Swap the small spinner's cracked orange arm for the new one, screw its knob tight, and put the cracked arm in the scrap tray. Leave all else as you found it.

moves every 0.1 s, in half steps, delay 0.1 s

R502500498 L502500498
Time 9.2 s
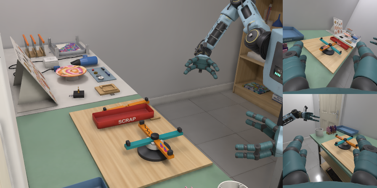C526 R570614553479507402402494520112t519434631i519566631m481566631r481434631e625548617 L581617433413507548544466583112t519566631i519434631m481434631r481566631e696641430

B503496500
B510487500
R498500502 L498500502 B521476500
B530465500
B535458500
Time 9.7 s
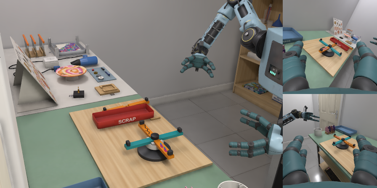C526 R564613557479507402402493521112t519434631i519566631m481566631r481434631e619548620 L575617437413506548544466583112t519566631i519434631m481434631r481566631e690641433

B537456500
B535458500
B530464500
B521474500
B511486500
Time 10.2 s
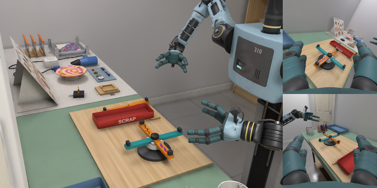C526 R538614572479507402402495520112t519434631i519566631m481566631r481434631e595548634 L548617452413507548543466584112t519566631i519434631m481434631r481566631e666641447

hold
hold
hold
hold
hold
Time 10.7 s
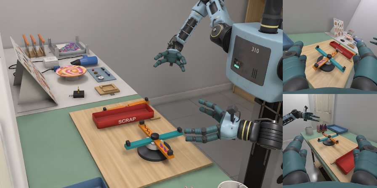C526 R537613572479507402402494520112t519434631i519566631m481566631r481434631e591547636 L548617452413507548544466583112t519566631i519434631m481434631r481566631e662641450

hold
hold
hold
R485506492504504504500t500507500i500493500m500493500r500507500 L490498517500508502500t500493500i500507500m500507500r500493500
R461516488509510509500t500512500i500488500m500488500r500512500 L474496539498518504500t500488500i500512500m500512500r500488500
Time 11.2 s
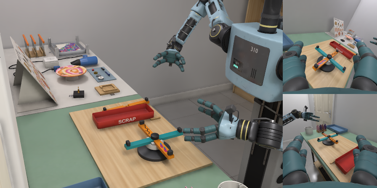C526 R536614573479507402402494520112t519434631i519566631m481566631r481434631e591548636 L547617453413507548544466583112t519566631i519434631m481434631r481566631e662641449

R430530481515518514500t500512500 L457494568495532506500t500488500i500512500m500512500r500488500
R406538476518524518500t500511500i500489500m500489500r500511500 L449490585493540507500t500489500i500511500m500511500r500489500
R390540470522528520500t500511500i500489500m500489500r500511500 L448488597491544509500t500489500i500511500m500511500r500489500
R383538470524530519500t500511500i500489500m500489500r500511500 L453488602487546509500t500489500i500511500m500511500r500489500e397508467
R381534467526532517500t500511500i500489500m500489500r500511500 L459490602483546508500t500489500i500511500m500511500r500489500e394502473
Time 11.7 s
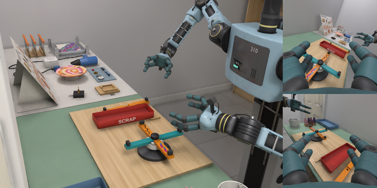C526 R519621569465514407407481532081t519452631i519549632m481549632r481451632e587555639 L538615469426505567564472572082t519548631i519450631m481450631r481550631e650643443

R379530465529532515500t500511500i500489500m500489500r500511500 L467490601481546508500t500489500i500511500m500511500r500489500e396498479
R379524461529532513500t500511500i500489500m500489500r500511500 L474492598477544508500t500489500i500511500m500511500r500489500e397490481
R378520457531532511500t500510500i500489500m500489500r500511500 L480494592475544505500t500489500i500511500m500511500r500489500
R380512451533532507500t500505500i500496500m500496500r500504500 L485498587473542505500t500488500i500512500m500512500r500488500
R383506446536530502500t500503500i500495500m500495500r500505500 L490502581471540505500t500495500i500512500m500512500r500488500
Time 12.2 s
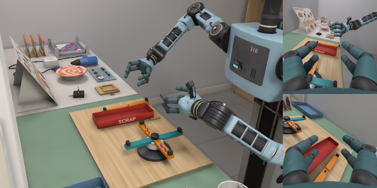C526 R493627561445527421418464545050t519468631i519534632m481534632r481466632e577568641 L532614490451514586585485551050t519532631i519466631m481466631r481534631e628643438

R394498437538528498500t500504499i500494499m500494499r500506499 L494508576469538507500t500494500i500505500m500505500r500495500
R405490432541524492500t500512497i500482496m500482496r500518496 L497512570467536507500t500499499i500502499m500502499r500498499
R425480428543518488500t500500499i500498500m500498500r500502500 L498514560465536504500t500489497i500513496m500513496r500487496
R448472424544512484500t500497500i500502500m500502500r500498500 L498518554463534504500t500499499i500502499m500502499r500498499
R473470427540504482500 L499520544461532504500t500491498i500515496m500515496r500485496
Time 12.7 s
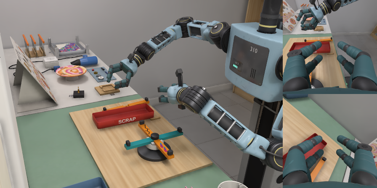C526 R472627548435548441424454546033t519475630i519524630m481524630r481476630e562584636 L530617505474533591596497529028t519522630i519477630m481477630r481523630e611637437

R491470435534500483500t500497501 L502524536459530504500t500504501i500497501m500497501r500503501
R501476456523498488500 L501526528459528504500e437462509
L500528520459526504500i500493502m500493502r500507502
L499528510457524504500t500502501
L496528502455522503500
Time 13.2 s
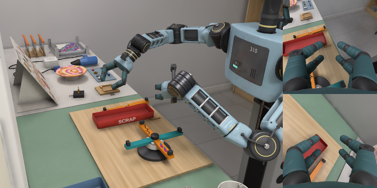C526 R470623539440564452420453538044t519470631i519530631m481530631r481470631e550592626 L530623512491557582600505508031t519524631i519477630m481477630r481523630e597629438

L493528491455520503500
L492528483455518503500
L489526475453516503500
L485524466451514503500
L482520458452512501500
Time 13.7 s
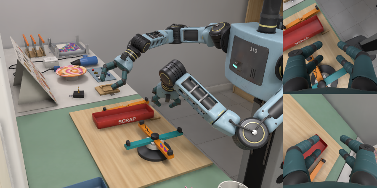C526 R470623539440564453420453538044t519470631i519530631m481530631r481470631e549592626 L528630509499580560599507492032t519524631i519476631m481476631r481524631e587620438

L481516450452510501500e463438492
L480510442451508503500e465430484
L477504433451506503500e468420479
L476498425451504503500e472412477
L474496421451502503500e476408479
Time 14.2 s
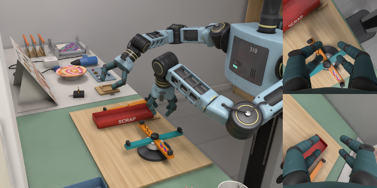C526 R470623539440564452420453538044t519470631i519530631m481530631r481470631e549592626 L523633497501596529598504483032t519524631i519476631m481476631r481524631e580607436

L476506423456500501500e481422486
L479522431460498502500
L485540452474498501500
L493548473
L499540490
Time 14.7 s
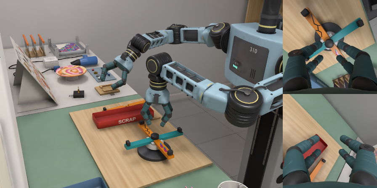C526 R470623539440564452420453538044t519470631i519530631m481530631r481470631e549592626 L518637483500600501598500483032t519524631i519476631m481476631r481524631e576594433

L502522496498500502500
hold
hold
hold
hold
hold
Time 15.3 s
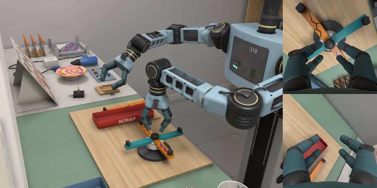C526 R470623539440564452420453538044t519470631i519530631m481530631r481470631e549592626 L518641483500600500598500483032t519524631i519476631m481476631r481524631e577596433

R504496496 L506498499
hold
hold
R504498498
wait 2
L500512498t500497499i500504499m500504499r500496499
L500526498t500488497i500517495m500517495r500483495
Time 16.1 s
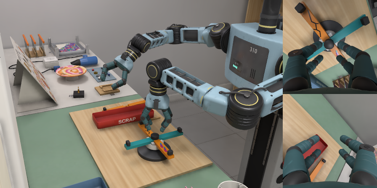C526 R470623539440564452420453538044t519470631i519530631m481530631r481470631e549592626 L518641482500600500598500483032t519524631i519476631m481476631r481524631e577596433

L500538498t500495498i500507498m500507498r500493498
L500540498t500486496i500520493m500520493r500480493
L502540498t500506502i500492503m500492503r500508503
L502536500
L504524500
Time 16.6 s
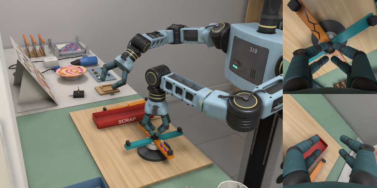C526 R470623539440564452420453538044t519470631i519530631m481530631r481470631e549592626 L518648482500600500598500483006t519513628i519491627m481491627r481509627e577598434

Lt500504501
L502502498
hold
hold
Lt500495500i500505500m500505500r500495500
hold
